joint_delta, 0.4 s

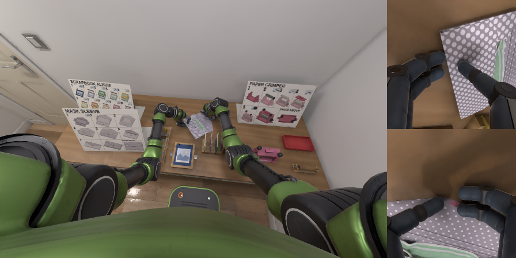R joints -12 30 59 30 -60 118, 684 -52 3, 11 -7 -99, -46 -89 1, 15, tips 0 -17 129, 12 16 131, -12 13 129. L joints 3 14 80 57 -78 103, 601 118 23, 11 -30 -95, 33 -89 32, 17, tips 0 17 146, 12 -17 146, -12 -16 147. Torso joints 637. Base. Head 6 60. Camera 98 7 826, 50 5 -87, 10 -99 0

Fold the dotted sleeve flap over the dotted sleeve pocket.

R492511480475497514505t500495503i500500500m500503502 L498501494498503498502t500503501m500500501 B500500500
